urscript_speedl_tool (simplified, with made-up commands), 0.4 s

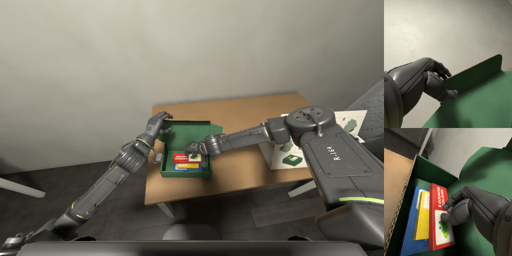R -11 601 331, -8 100 4, -86 -9 50, 9, tips 13 29 104, 17 50 106, 3 50 106, -10 51 102, -23 52 92. L -93 391 369, 47 56 69, -7 80 -60, 36, tips 13 -15 104, 18 -64 105, 3 -63 105, -11 -63 102, -23 -65 91. Base. Head 0 49. Camera 664, 0 75 66, 100 0 0

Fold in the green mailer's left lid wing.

right: speedl(in_tool([0.000, 0.000, 0.000, 0.00, 0.00, 0.00]), a=5)
right: rq_move(194)
right: set_thumb([0.000, 0.001, 0.002])
right: set_index([0.000, 0.000, 0.000])
right: set_middle([0.000, 0.000, 0.000])
right: set_ring([0.000, 0.000, 0.000])
right: set_little([0.000, 0.000, 0.000])
left: speedl(in_tool([-0.030, 0.034, -0.089, -0.16, 0.01, 0.18]), a=5)
left: rq_move(142)
left: set_thumb([0.000, 0.000, 0.000])
left: set_index([0.000, 0.000, 0.000])
left: set_middle([0.000, 0.000, 0.000])
left: set_ring([0.000, 0.000, 0.000])
left: set_little([0.000, 0.000, 0.000])
set_base([0.000, 0.000, 0.000])
set_head([0.00, 0.00])
